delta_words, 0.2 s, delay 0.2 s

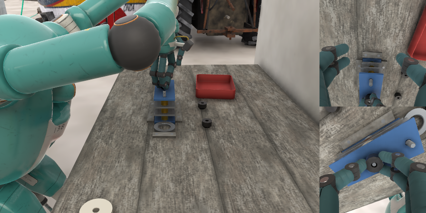R 11 289 798, -1 100 1, -47 1 -88, 16, tips 0 -16 144, 12 17 146, -12 16 145. L 12 267 941, -1 100 -1, 100 1 -1, 73, tips 0 46 145, 12 -44 146, -12 -45 146. Base. Camera 385, -1 42 91, 100 2 0

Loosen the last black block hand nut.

R right 1 near 3 tipnear 1 cw 30 open 8t500496500i500504500m500505500 L near 1 open 1t500500500i500500500m500500500
